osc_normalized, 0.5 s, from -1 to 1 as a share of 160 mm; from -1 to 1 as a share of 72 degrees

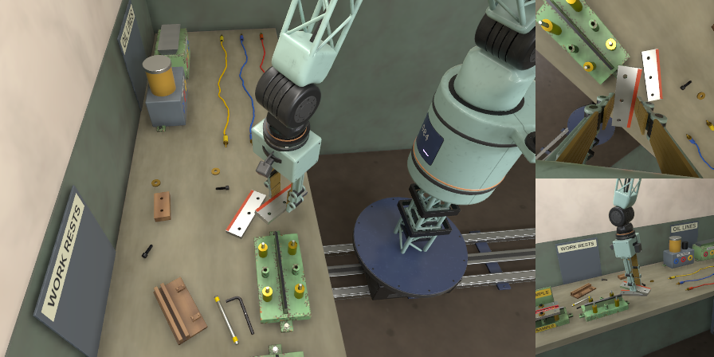R 621 231 112, -3 -11 -99, 64 -76 7, 45. Base. Camera 718 784 849, -7 -64 -77, -100 10 0

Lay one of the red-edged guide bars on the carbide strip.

[0.074, 0.241, 0.058, 0.058, -0.029, -0.414, 0.62, 0.000, 0.000, 0.000]
